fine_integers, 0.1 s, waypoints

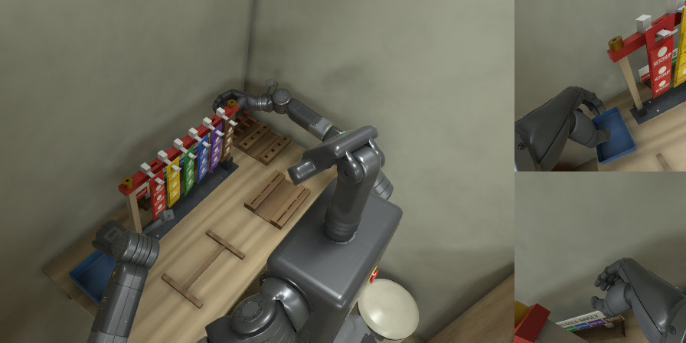R 610 -370 213, 29 91 -29, 95 -29 5, 19, tips 15 30 124, 21 64 125, 4 64 126, -12 64 122, -28 66 109. L 452 200 215, 13 -17 -98, -99 0 -14, 31, tips 15 -23 125, 24 -70 125, 6 -70 125, -10 -40 66, -22 -39 59. Base. Camera -53 493 1127, 32 -59 -74, -80 -58 11
60974,-36951,21276,-16564,-12687,-12797,1892,1493,3005,12414,2102,6363,12546,393,6431,12568,-1232,6441,12176,-2771,6625,10947,45194,19999,21489,21756,-22074,3367,3107,1487,-2349,12469,2358,-6958,12542,579,-6954,12518,-982,-3986,6577,-2151,-3890,5942,0,0,0

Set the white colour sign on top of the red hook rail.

61860,-33756,19136,-14835,-13192,-12182,1846,1505,2992,12468,2103,6403,12494,385,6424,12523,-1236,6494,12180,-2752,6709,10942,45227,20021,21484,21739,-22031,3463,3105,1519,-2446,12376,2356,-6968,12543,574,-6861,12512,-987,-4037,6592,-2132,-3888,5949,8,-21,0
